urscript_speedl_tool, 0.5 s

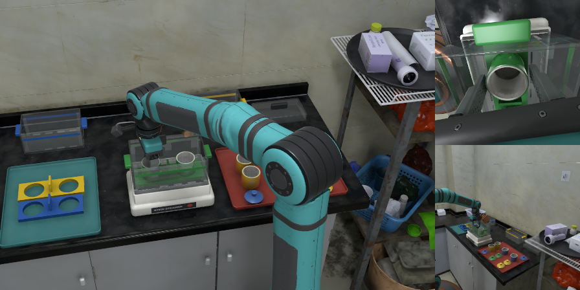R -164 1039 1134, 0 100 0, -35 0 94, 64. Base. Camera 1893, 2 65 76, 100 -2 0

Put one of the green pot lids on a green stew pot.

speedl(in_tool([-0.011, -0.003, -0.092, 0.00, 0.00, 0.00]), a=5)
rq_move(106)
set_base([0.000, 0.000, 0.000])
